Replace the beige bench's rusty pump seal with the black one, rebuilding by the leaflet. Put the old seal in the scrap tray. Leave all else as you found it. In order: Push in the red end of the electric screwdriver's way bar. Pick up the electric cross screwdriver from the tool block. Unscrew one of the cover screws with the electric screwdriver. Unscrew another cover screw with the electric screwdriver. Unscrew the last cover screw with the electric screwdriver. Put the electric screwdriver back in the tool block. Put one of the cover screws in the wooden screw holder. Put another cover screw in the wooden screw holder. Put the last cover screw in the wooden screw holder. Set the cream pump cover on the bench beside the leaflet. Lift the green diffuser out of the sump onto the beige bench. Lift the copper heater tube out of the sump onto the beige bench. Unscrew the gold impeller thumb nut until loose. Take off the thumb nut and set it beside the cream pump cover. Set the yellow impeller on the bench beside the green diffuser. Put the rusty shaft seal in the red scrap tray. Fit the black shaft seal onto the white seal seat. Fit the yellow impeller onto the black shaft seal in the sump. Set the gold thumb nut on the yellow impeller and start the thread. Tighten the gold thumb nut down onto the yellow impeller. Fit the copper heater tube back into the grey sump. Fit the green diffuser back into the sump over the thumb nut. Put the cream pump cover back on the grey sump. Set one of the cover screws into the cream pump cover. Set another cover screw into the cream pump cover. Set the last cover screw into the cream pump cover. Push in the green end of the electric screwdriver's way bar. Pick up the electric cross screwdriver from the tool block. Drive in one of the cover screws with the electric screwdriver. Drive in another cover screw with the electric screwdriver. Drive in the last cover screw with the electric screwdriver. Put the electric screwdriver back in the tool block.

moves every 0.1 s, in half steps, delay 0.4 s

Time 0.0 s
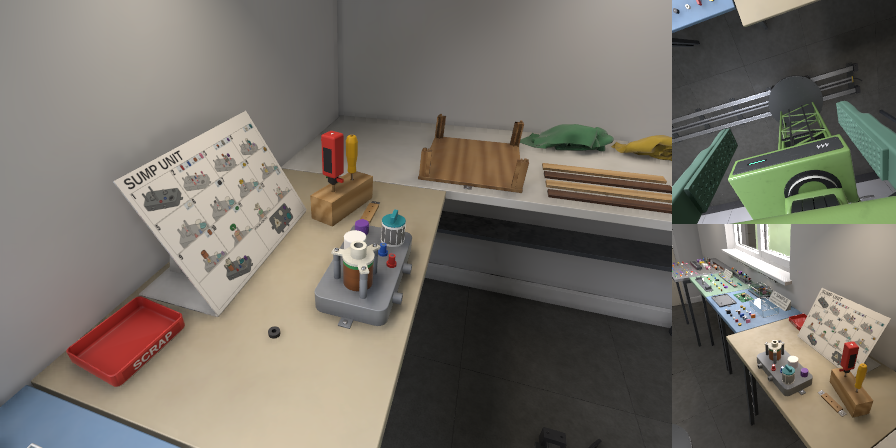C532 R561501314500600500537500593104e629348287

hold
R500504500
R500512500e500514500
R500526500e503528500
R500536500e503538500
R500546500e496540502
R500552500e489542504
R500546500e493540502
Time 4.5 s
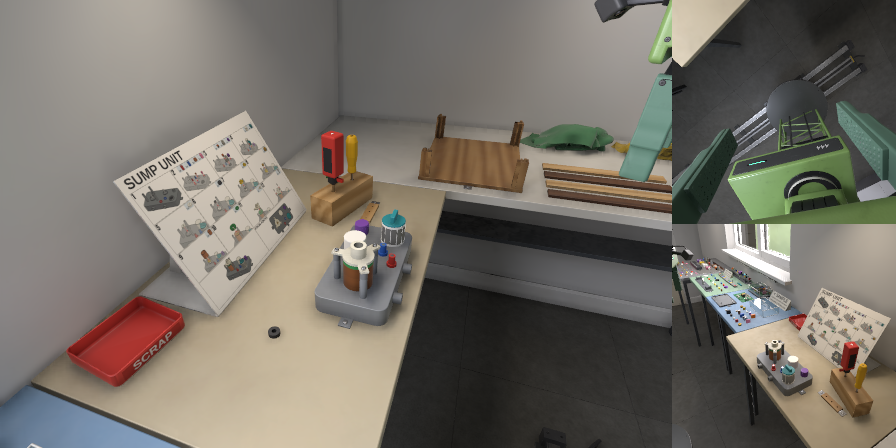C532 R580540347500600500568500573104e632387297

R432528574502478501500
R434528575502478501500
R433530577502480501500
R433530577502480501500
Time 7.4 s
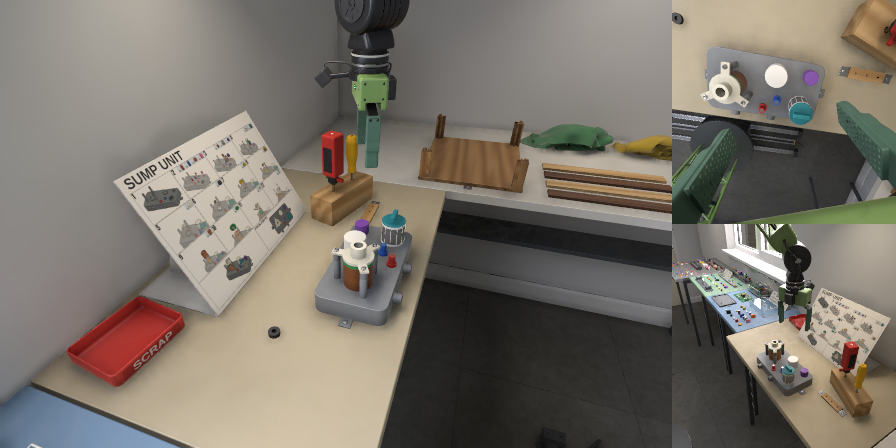C532 R514571428499600501487499599104e569424367

R513516588509442505500
R509514570509452502500
R504510546507468501500
R503504522504484501500
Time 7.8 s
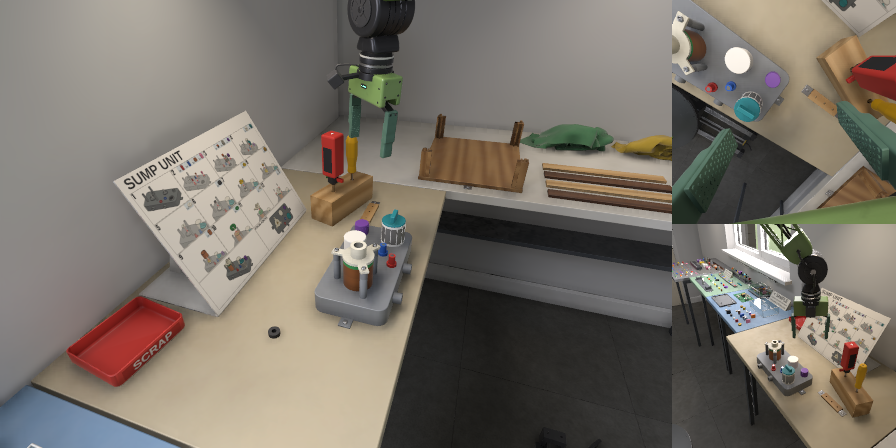C532 R517574449494600504443493582104e571430378

hold
hold
hold
hold
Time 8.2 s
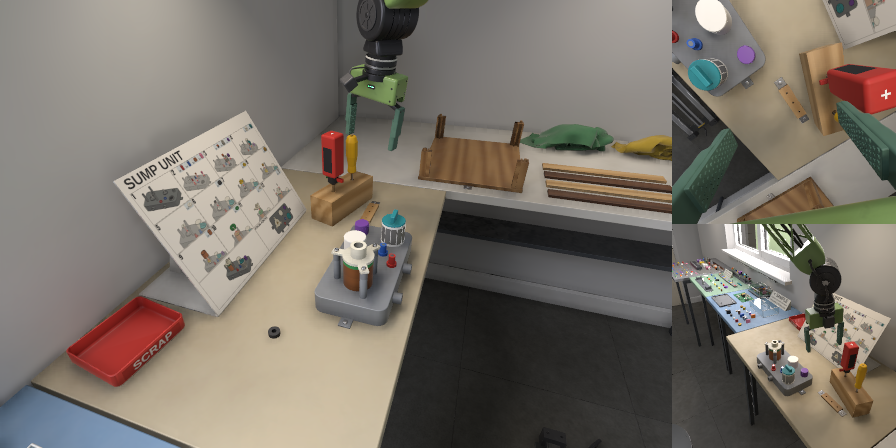C532 R518577462491599507421488560104e573436387

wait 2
R500520500
R500546500
R499574502
R502588501
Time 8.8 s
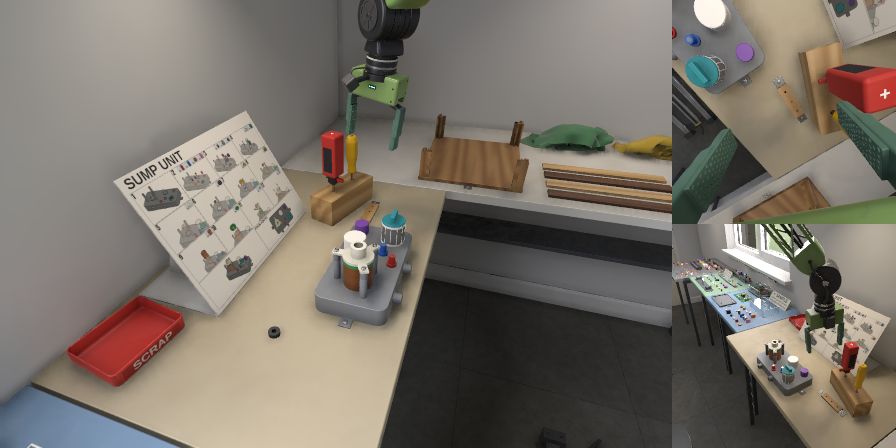C532 R518577463491599507420488559104e573436388

R500592503
R498586503
R495570504
R494554505
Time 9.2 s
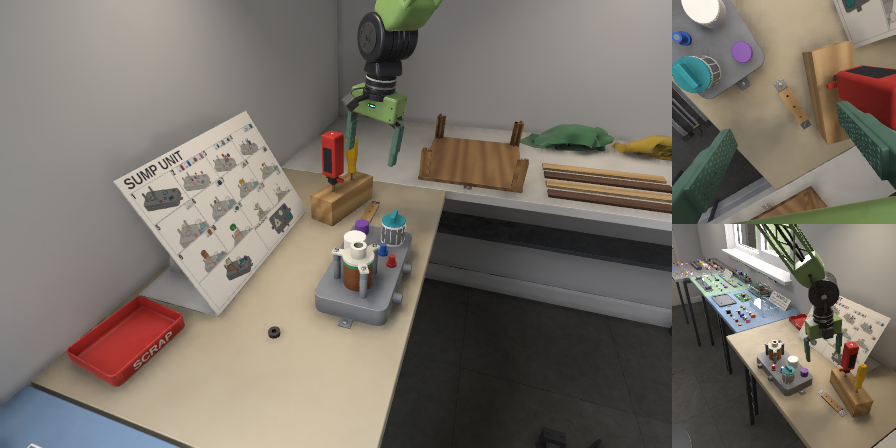C532 R519589463491599507420488559104e570441392

R494536505
R492524507
R489516507
R489512507
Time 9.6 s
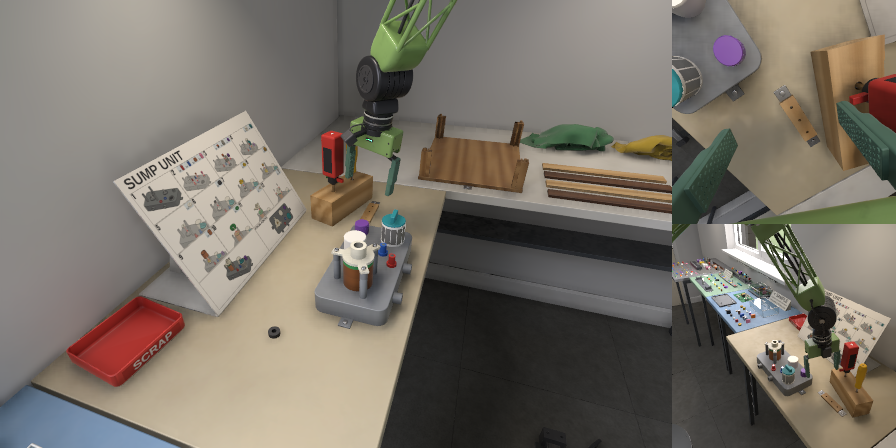C532 R518607464491599507420488559104e565452399

R491508508
R492506507
R491508505
R491508505
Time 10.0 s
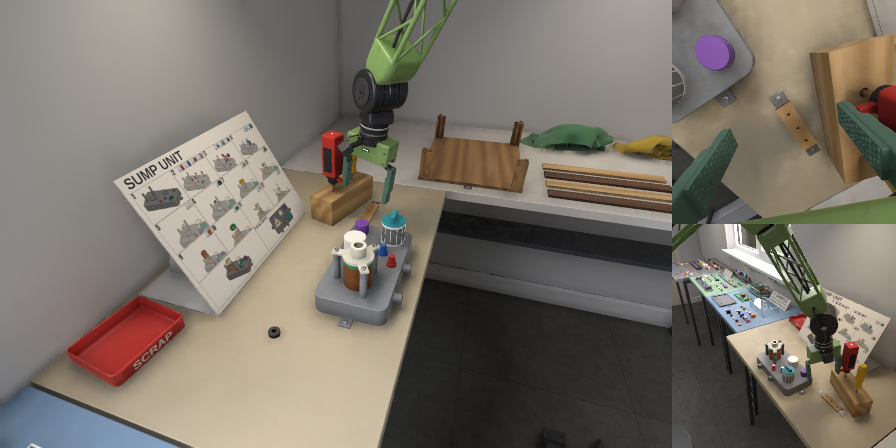C532 R516612465491599507420488559104e562457402

R494506505
hold
hold
hold
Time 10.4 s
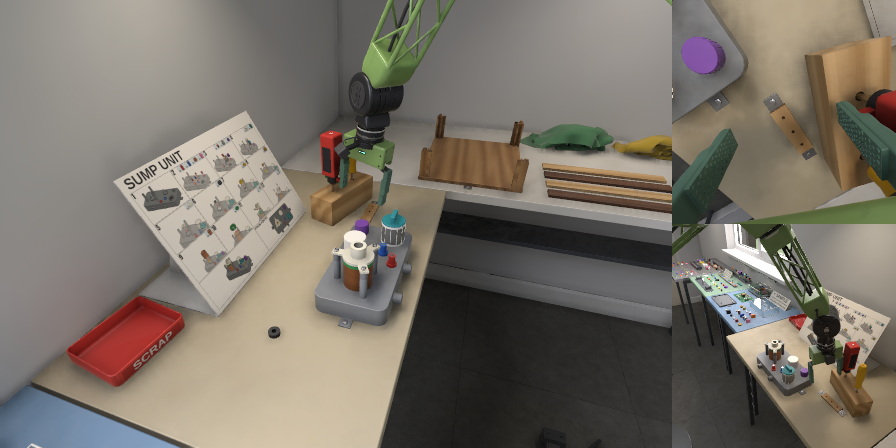C532 R514613466491599507420488559104e561459403

hold
R511490493
R521480486
R521464486
R513452490
R505436494
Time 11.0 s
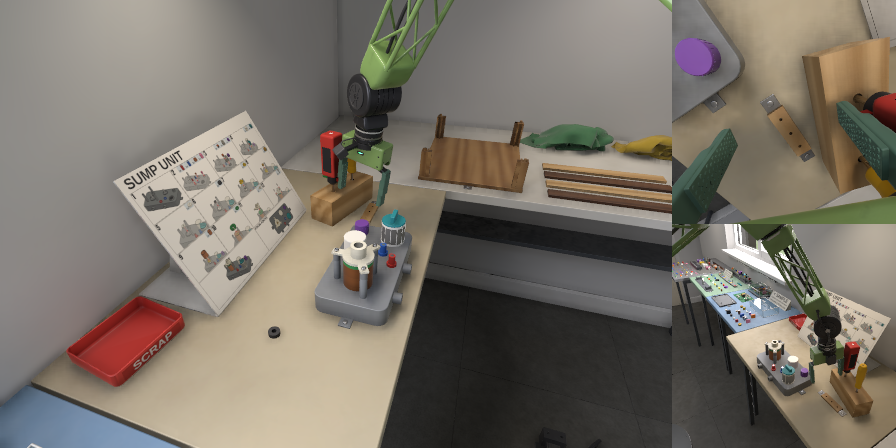C532 R513614467491599507420488559104e561460404

R501422498
R501416498
R499414502499504502500
R492416507497516500500
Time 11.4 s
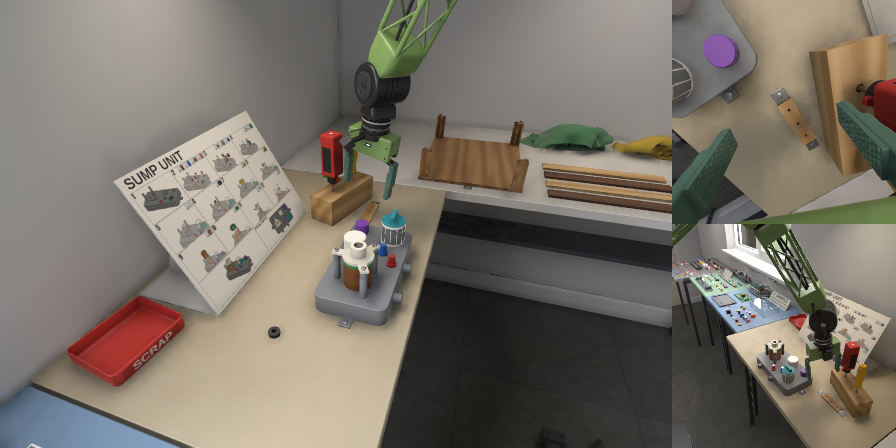C532 R517607464490599507420488559104e564453400

R486424512496530499460
R475446516493546499460
R471470521492560501460
R469490524493564499500
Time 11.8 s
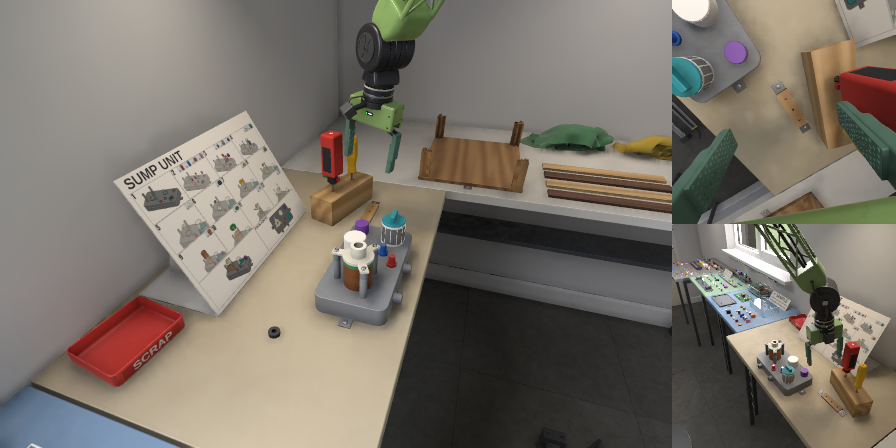C532 R517588464490599507421488560104e570443393

R470496522493564499500
R470498522493566499500
R470500525494566498500
R469502524494566498500
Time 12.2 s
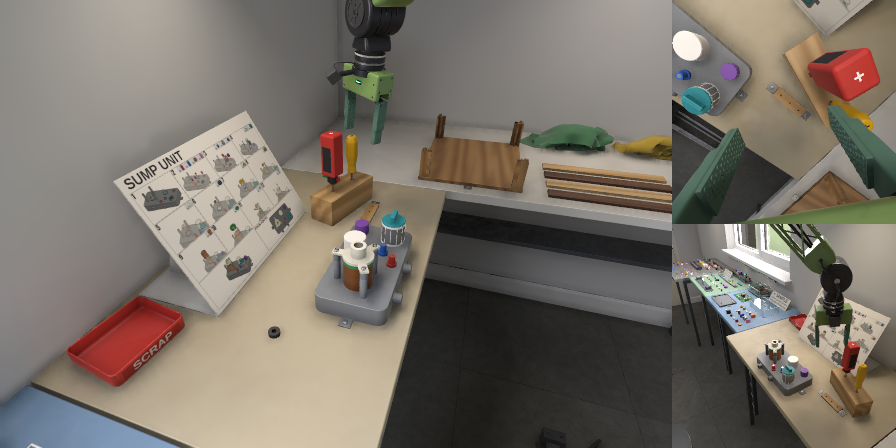C532 R513576467492600506446491584078e570440390

R468500521496566499500
R470500522497564498500
R470498522495562496500
R474500520497556498500
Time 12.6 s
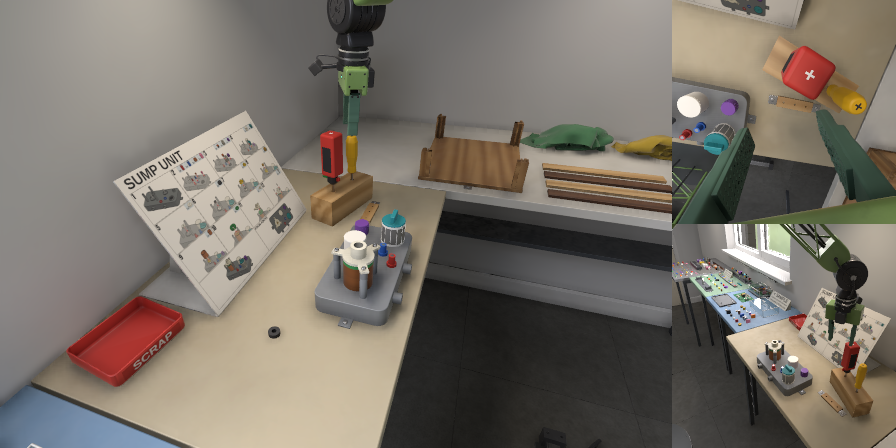C532 R506575473496600503493497600062e565446394

R481500515498544499500
R488498509498524499500
hold
hold
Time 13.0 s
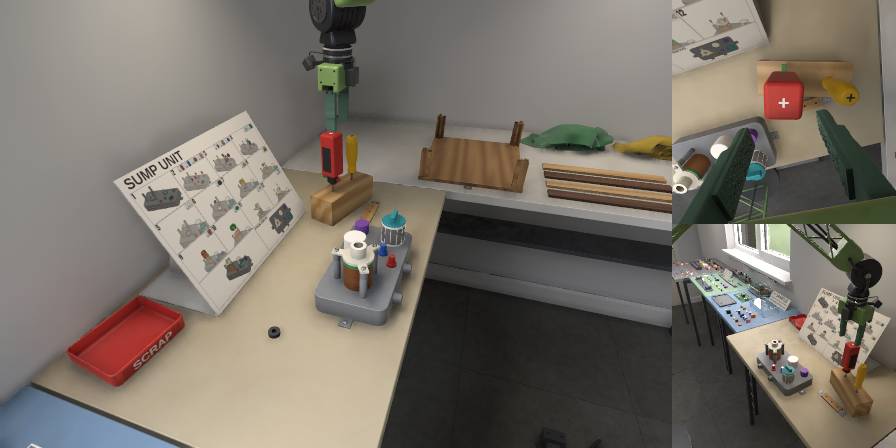C532 R499575477499600501542500591062e560454397

hold
hold
hold
hold
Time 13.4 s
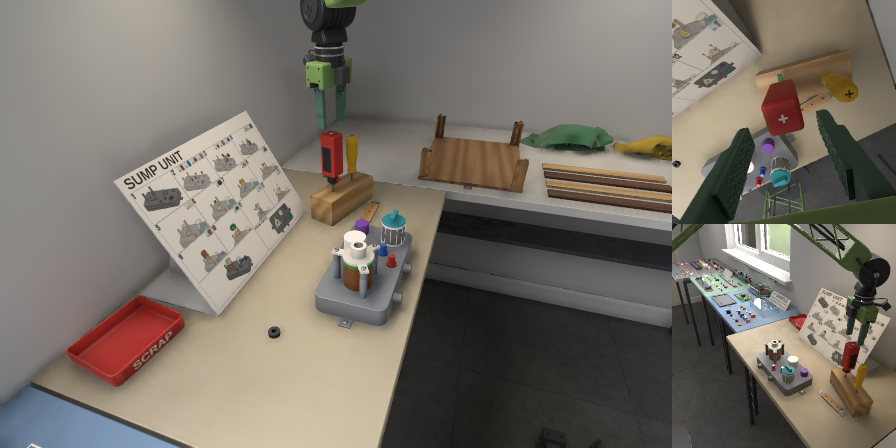C532 R496575480500600500560500580062e558457399

R498518499
R498538499498500499500
R498554499
R500560500498498499500
R501566498
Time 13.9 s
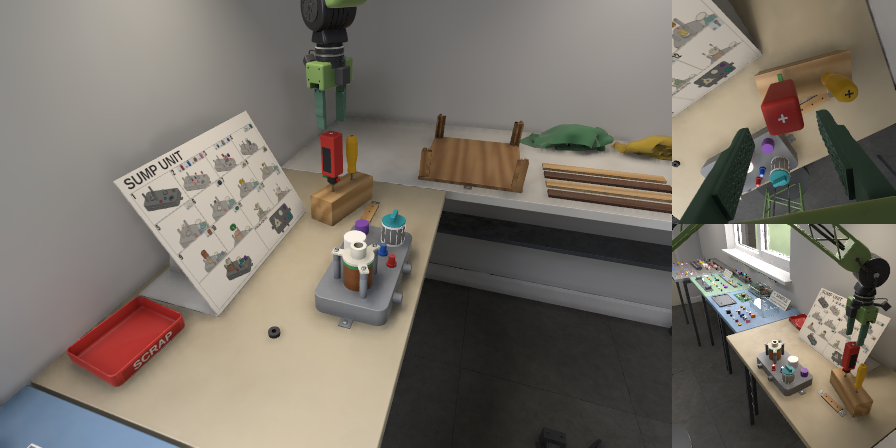C532 R496575480500600500560500580062e558457399

R500568500
R500560500
R501554498
R501540498
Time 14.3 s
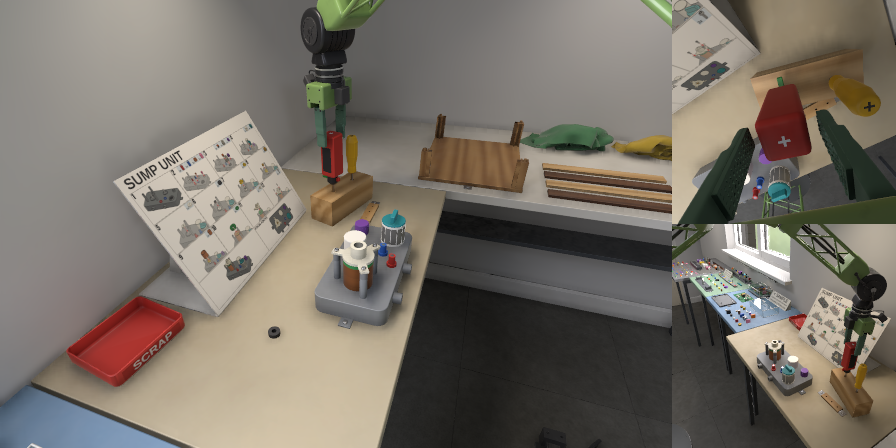C532 R496587479501600498559501581062e555462402

R501524498
R500510500
hold
R500500500500500500460
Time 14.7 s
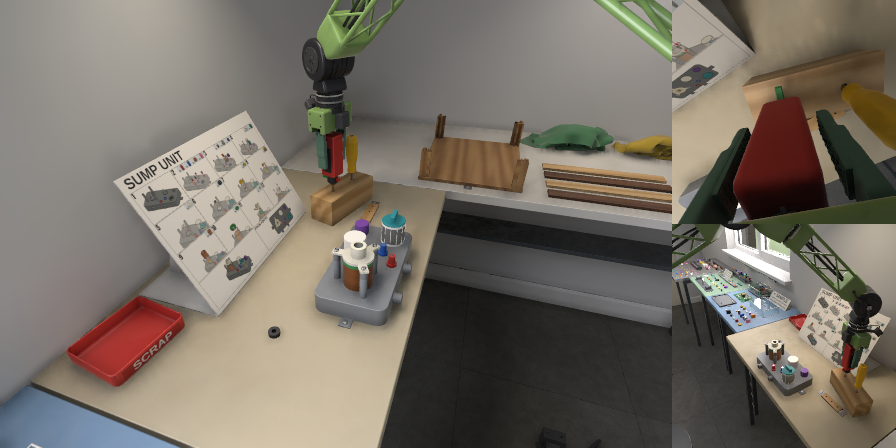C532 R496601479501600498559501581062e553469405

R500500500500500500460
R499500502500500500460
R500498500500500500460
R500500500500500500460
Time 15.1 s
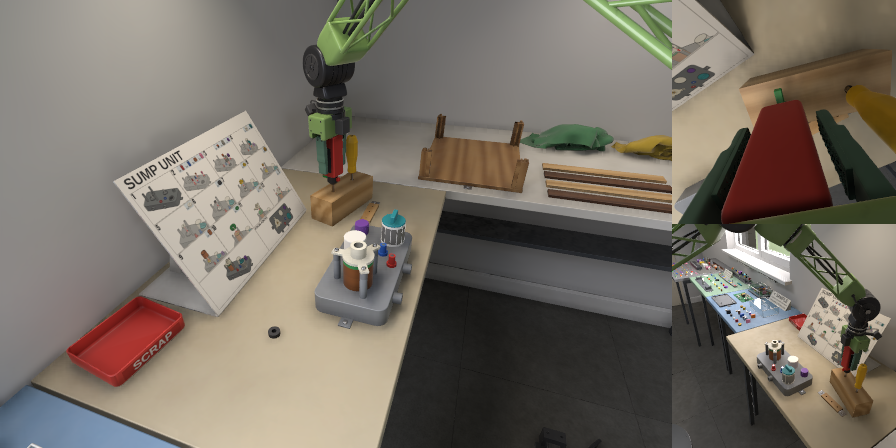C532 R496603479501600498559501581062e552471406

R500500500500500500490
R500500500500500500490
R500500500500500500490
hold
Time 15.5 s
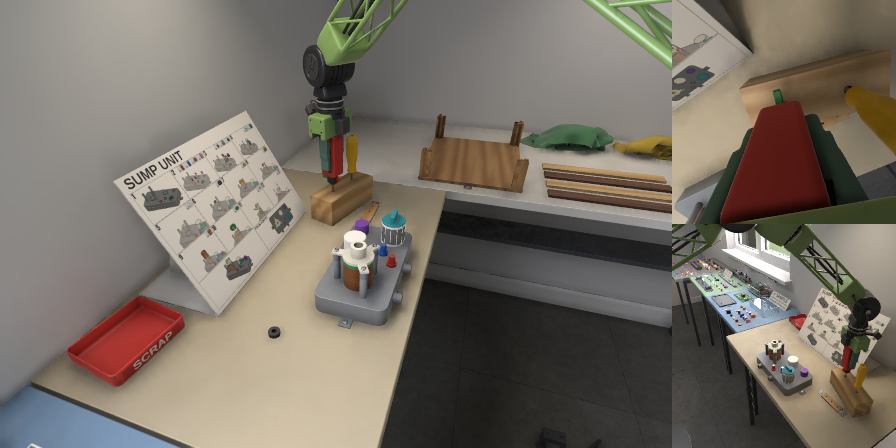C532 R496603479501600499559500581042e552471406

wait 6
R500484497502500501500
R501468496503500502500
R502448497
R501438498
R500430500
R502428497
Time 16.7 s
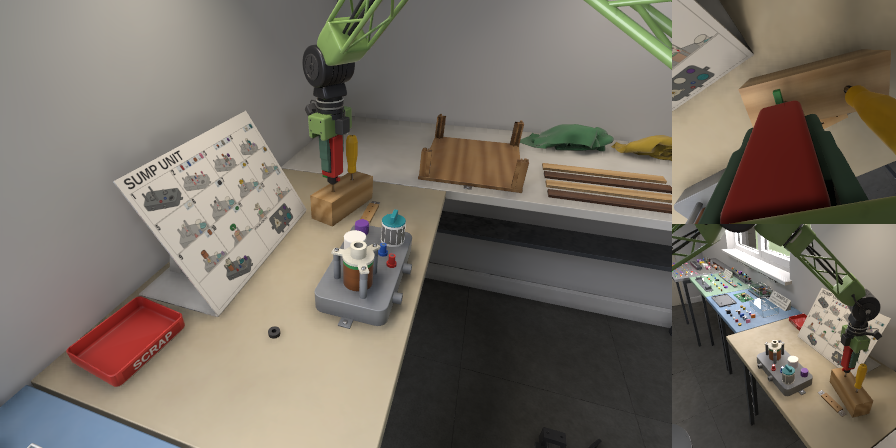C532 R496602479501600499559500581041e552470406

R506432479
R513440454
R520458429
R526476408
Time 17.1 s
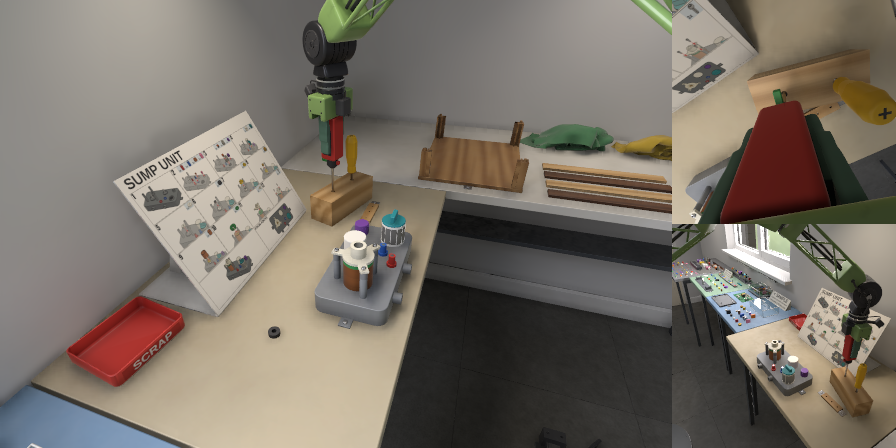C532 R496589479500600500559500581041e555463402

R527486400
R527484400
R529484401
R529484401
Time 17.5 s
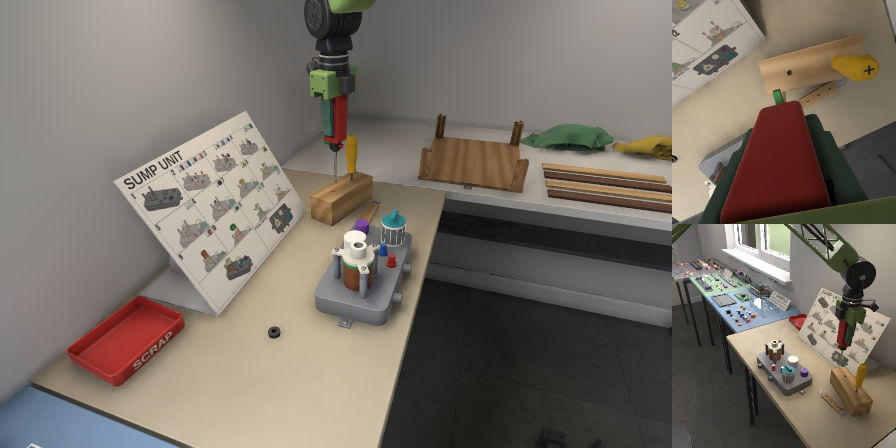C532 R499577469500600500559500581041e559450393

R529484401
R527484400
R527486400
R529486401
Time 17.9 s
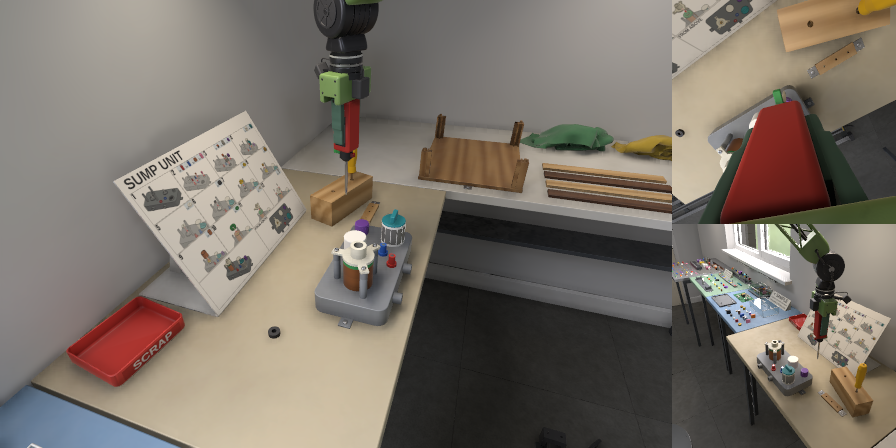C532 R505574447500600501559499581041e563436380

R528486402
R526490408
R516510437
R508528471
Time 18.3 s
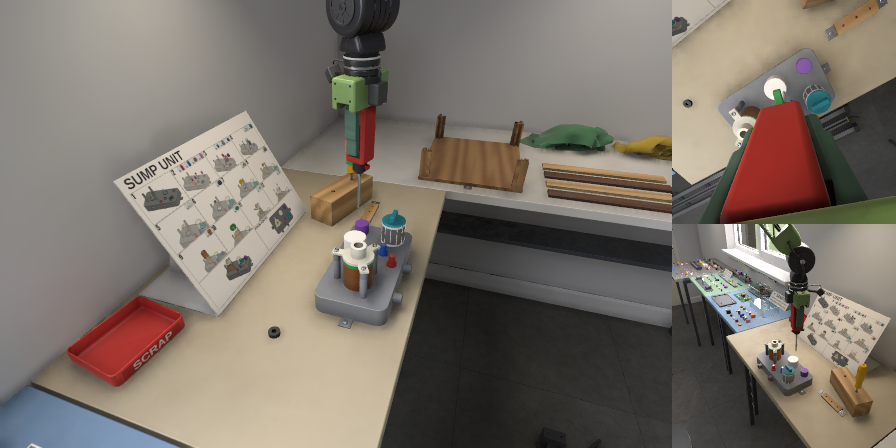C532 R512571425500600501559499581041e567425366

R502524491
hold
R500496500
hold
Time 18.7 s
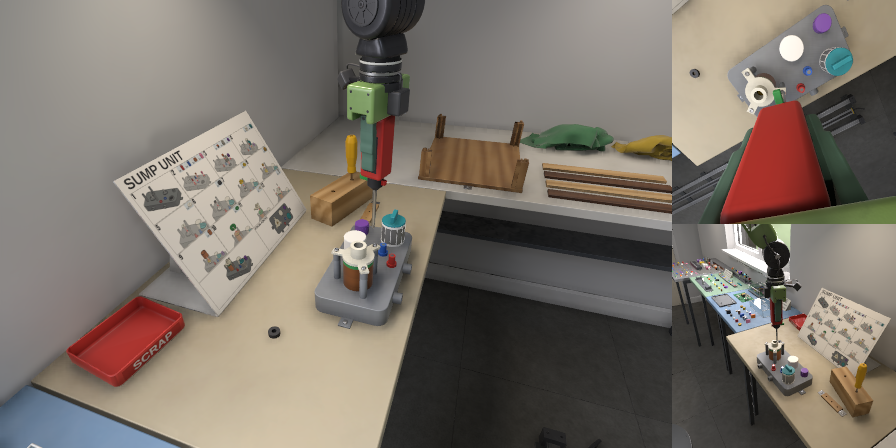C532 R517570406500600501559499581041e570418356

hold
hold
hold
hold
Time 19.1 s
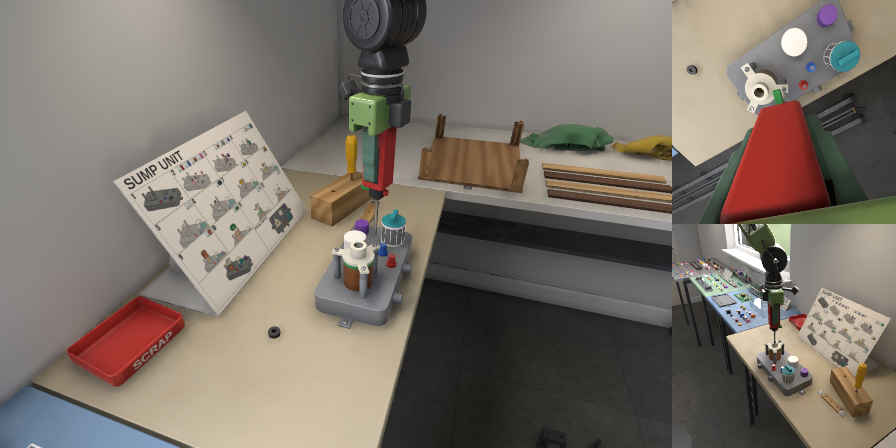C532 R518573405500600500559500581041e569419357

R501510498
R501520498
R500520500
R500512500
R501508498
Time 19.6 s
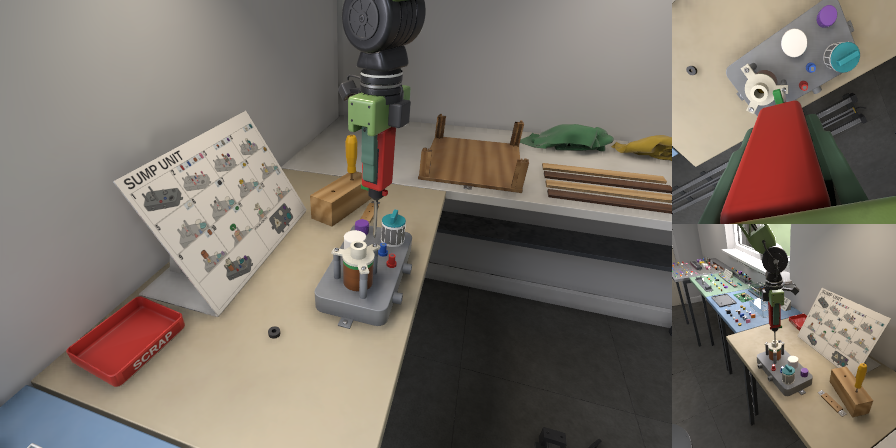C532 R517574405500600500559500581041e569419357

R500510500
R500512500
hold
hold
